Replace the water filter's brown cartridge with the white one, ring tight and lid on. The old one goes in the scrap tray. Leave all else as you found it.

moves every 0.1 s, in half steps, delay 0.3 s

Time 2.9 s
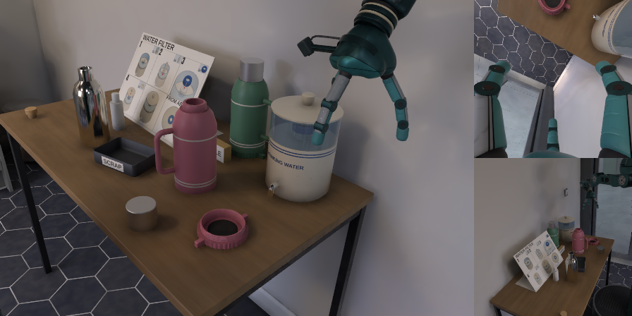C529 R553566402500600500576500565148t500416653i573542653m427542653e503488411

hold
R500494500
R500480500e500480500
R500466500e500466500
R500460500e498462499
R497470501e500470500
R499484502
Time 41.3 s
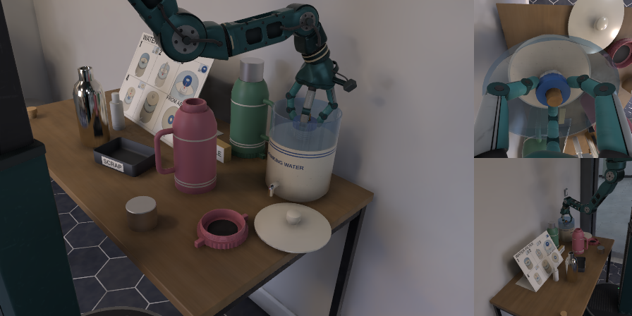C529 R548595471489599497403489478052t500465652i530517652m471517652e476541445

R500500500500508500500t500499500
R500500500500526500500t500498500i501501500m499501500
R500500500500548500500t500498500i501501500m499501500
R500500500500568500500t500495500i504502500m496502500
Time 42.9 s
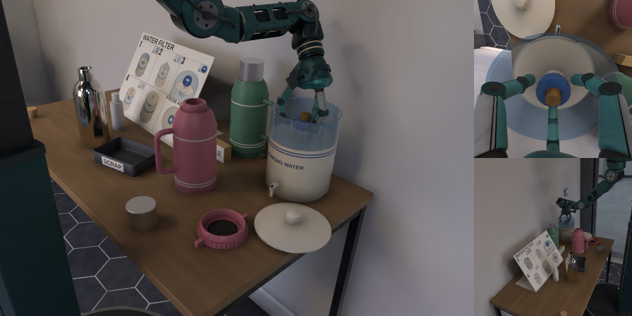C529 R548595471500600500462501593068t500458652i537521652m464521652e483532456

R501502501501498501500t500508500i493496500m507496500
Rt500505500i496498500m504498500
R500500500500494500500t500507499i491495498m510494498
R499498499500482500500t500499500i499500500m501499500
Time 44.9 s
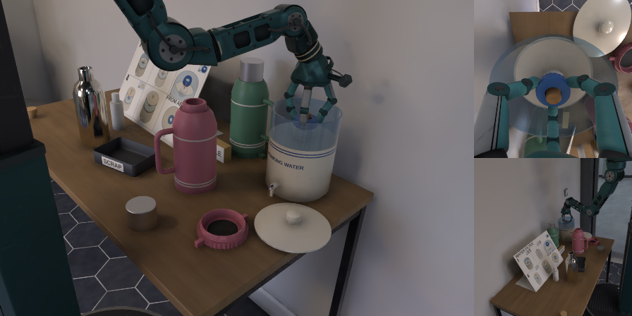C529 R548594471500600500402500478052t500466652i530517652m471517652e470545443

R493410490500534500500
R479410467499534501500
R460426442500530503500
R444464417500526503500
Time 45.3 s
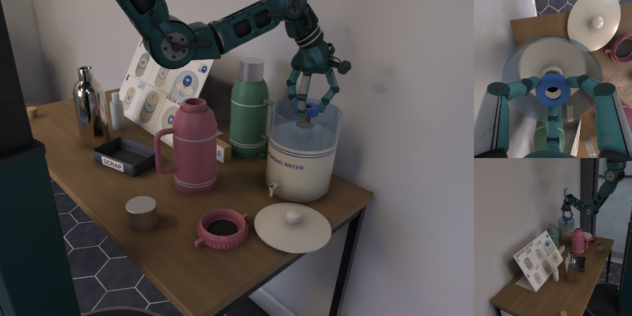C529 R548584471501600500400501492052t500466652i530517652m471517652e471544444

R436504403499524501500
R433532400499522501500
R436544403499520501500
R436550406499520501500
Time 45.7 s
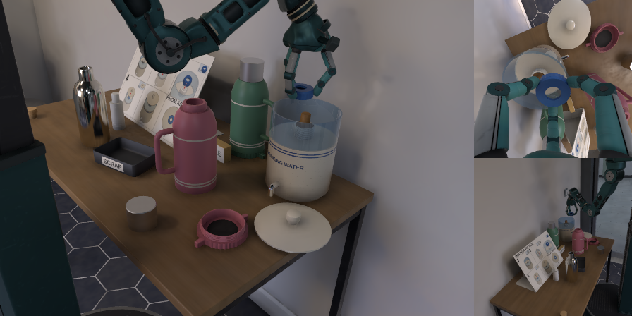C529 R539572458501600501401500513052t500466652i530517652m471517652e469546442

R437552407499520501500
R437550407499522501500
R437550407499524501500
R437550407499526501500
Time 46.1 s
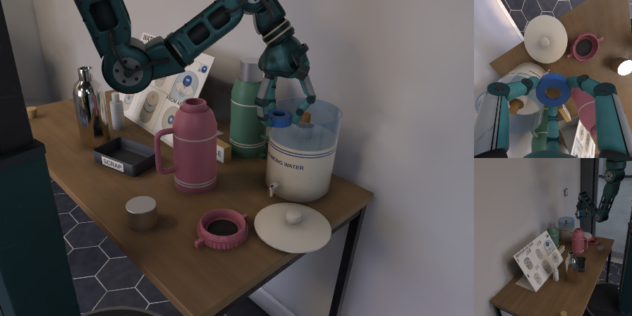C529 R525581438500600500404500528052t500466652i530517652m471517652e453553432

R437550407499526501500
R440548407499526499500
R439550409499528499500
R442558412497528500500
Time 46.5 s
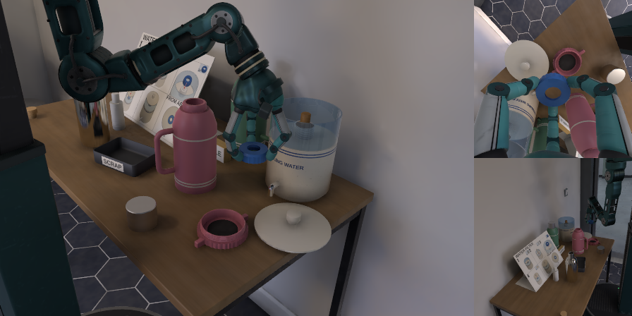C529 R512591418500600501410499544052t500466652i530517652m471517652e436556427

R444568417499526501500
R453582429499520501500
R461596440497514500500
R472608457497508500500
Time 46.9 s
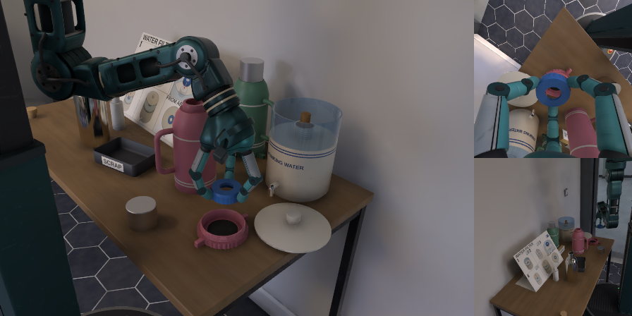C529 R499603400500600501421500561052t500466652i530517652m471517652e424556429

R481612471497504500500i470483485m530482484
R490598484
R497580491
R500554497499500499500
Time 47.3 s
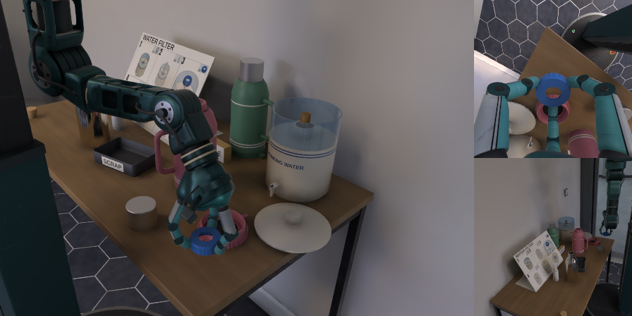C529 R492623389500600501427499568052t500466652i530517652m471517652e421556432

R500534500
R500516500
hold
hold
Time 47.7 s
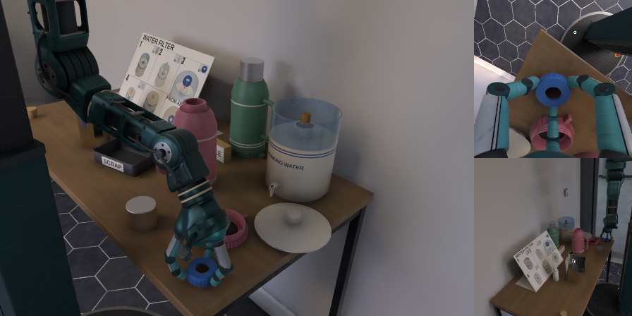C529 R490638387500600500427500569052t500466652i530517652m470517652e425556430

Rt500519493i477486490m523485489
Rt500507499i492495498m508495498
R500500500t500499500i500500501m499500500
Rt500499500i501501500
Rt500498500i501501500m499501500
Rt500498500i502501500m499501500
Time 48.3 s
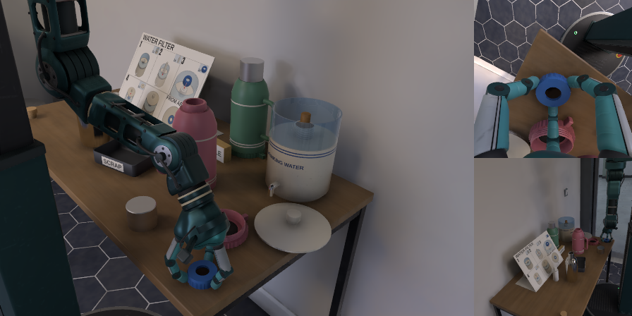C529 R491639387500600500427500569054t500465652i531518652m469518652e425556430

Rt500495500i505503500m495503500
Rt500493500i507504500m492504500
Ri508505500m492505500
Ri507504500m493504500
Ri505503500m495503500
hold
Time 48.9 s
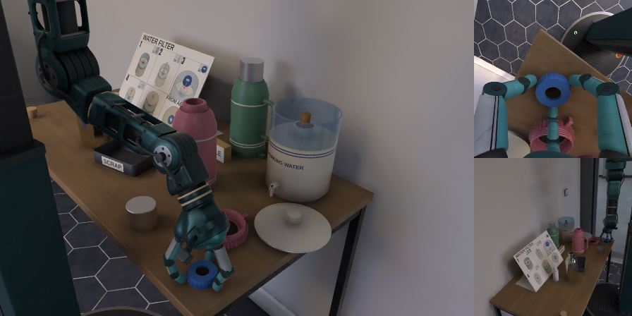C529 R491639387500600500427500569064t500459652i535520652m465520652e425556430

R501496501m498501501
R501480501i500500501m500500501
R501462501i498499500m503499500
R506434509500498500500i497498500m504498500
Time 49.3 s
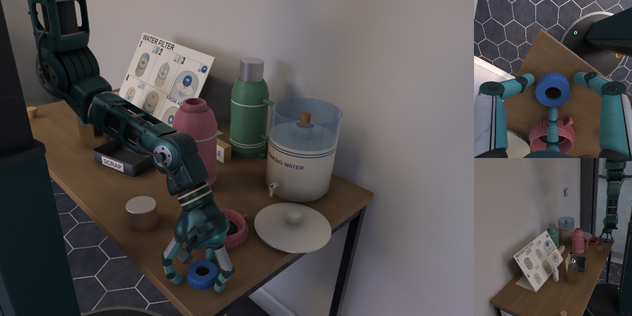C529 R491639387500600500427500569076t500456652i541524652m459524652e425556430

R511410520500494500500
R525398537500490500500
R535402553501486501500
R544412568501482501500
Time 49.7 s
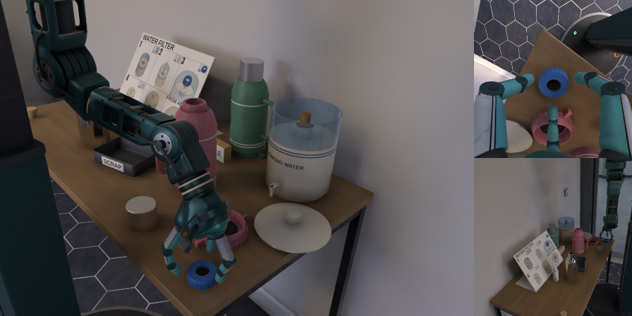C529 R491631388500600500427500568075t500456652i540523652m460523652e423556431

R554422578501478501500
R560434587501474501500
R561442591501470501500
R564446594503470500500
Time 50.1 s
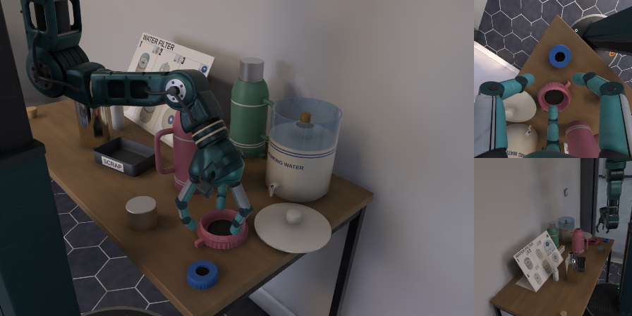C529 R498611398500600499421501561073t500456652i539523652m461522653e421556430

R564448594503472500500
R564448594503474500500
R562448596501474501500
R562448596500474500500
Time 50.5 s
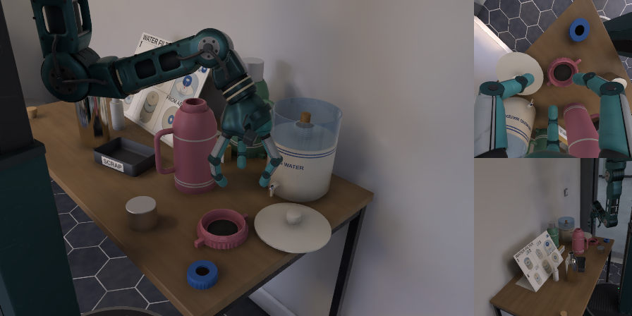C529 R510598416500600499410500544073t500456652i539523652m461522653e431556427

R564450594501476499500
R563450593503480500500
R563448593501484501500
R562450596500488500500
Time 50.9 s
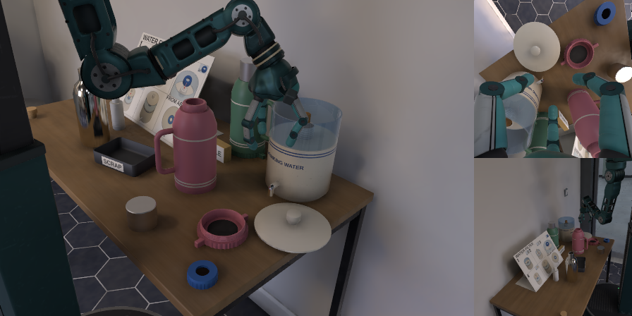C529 R524587436500600499404500526073t500456652i539523652m461522653e447555430

R562458596
R557484587501498499500
R551510576
R532528547
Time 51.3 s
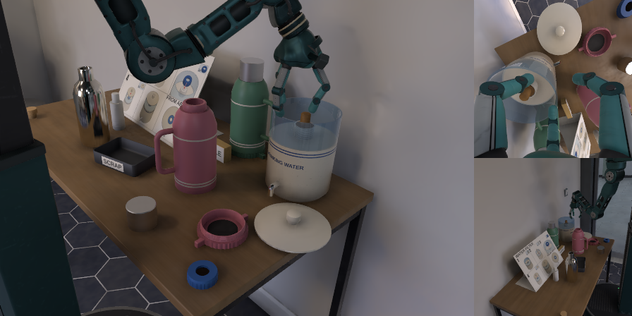C529 R537577455500600499401500514073t500456652i539523652m461522653e464549439

R512530521
R501522504501500499500
R500510500
hold
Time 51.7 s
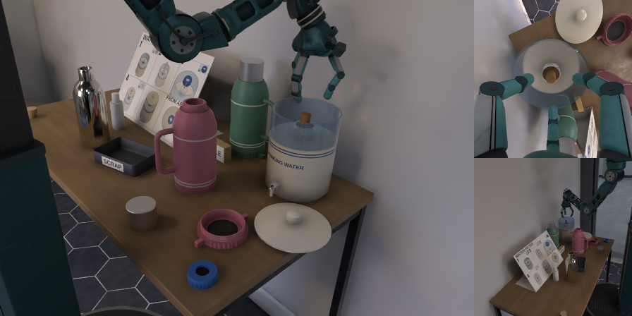C529 R547577470499600499401499513073t500456652i539523652m461522653e474542447

hold
R500502500
hold
R499502499t500502500i498499500m502499500
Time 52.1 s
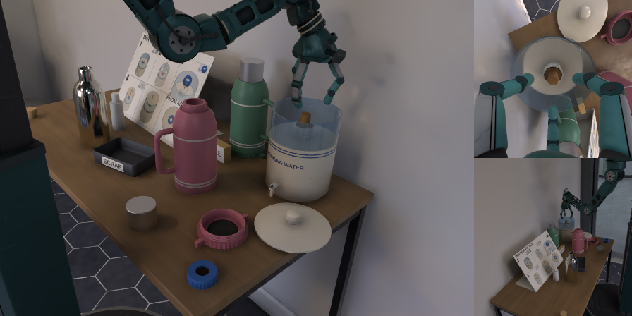C529 R548580471500600500401500513073t500456652i539523652m461522653e473542447

R499512499t500508500i493496500m507496500
R499526499t500512500i490494500m510494500
R499544499t500512500i490494500m511494500
R500552500t500510500i490494500m510494500
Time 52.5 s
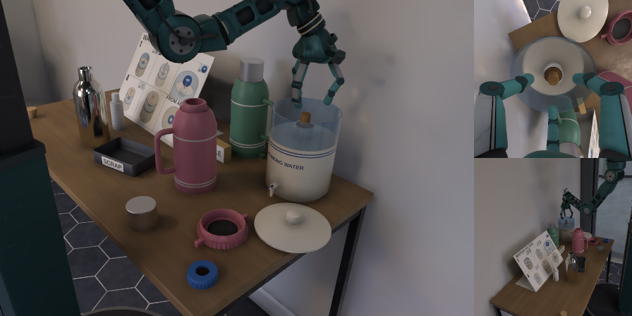C529 R548580471500600500401500513072t500456652i539522652m462522653e473542447

R500546500t500503499i495497499m505497498
R500530500t500512496i484491494m516491493
R500516500t500502500i498499500m502499500
Rt500506499i493496498m507496498
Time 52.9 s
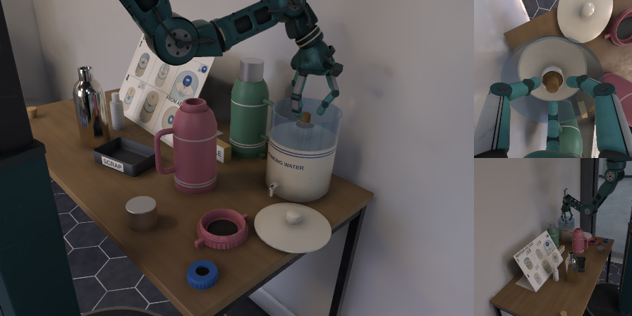C529 R548588471500600500401500513047t500469652i528516652m473516653e472543446

Rt500496502i505503503m494503503
Rm496502502
hold
hold
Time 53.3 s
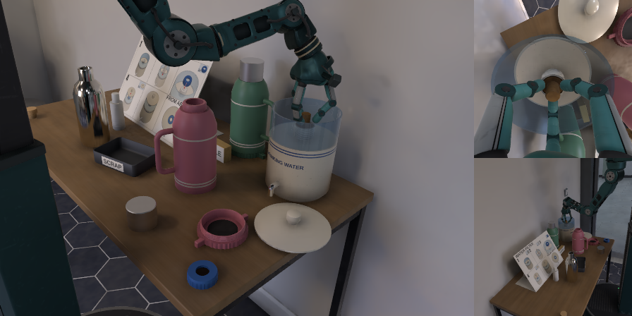C529 R548593471500600500401500513030t500475651i520512650m480511650e471544446

Rt500501501i499499501m501499501
Rt500507500i493496500m507496500
Rt500511500i490494500m510494500
Rt500507500i495497500m505497500
Rt500507497i490495495m510494495
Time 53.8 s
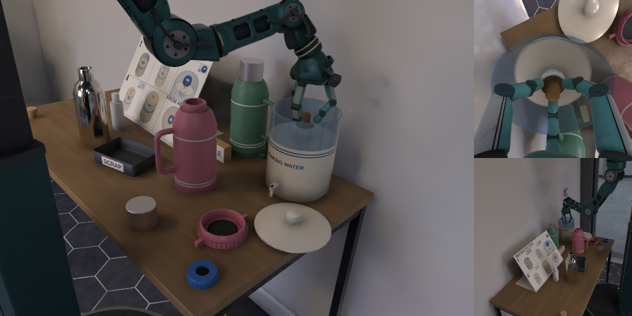C529 R548593471500600500401500513037t500473652i523514652m477513652e471544446

Rt500515492i480489488m521488487
R500498500t500524486i470483478m530483477
R500482500500496500500t500524486i470483478m531482477
R500458500500494500500t500519490i477486484m525486483
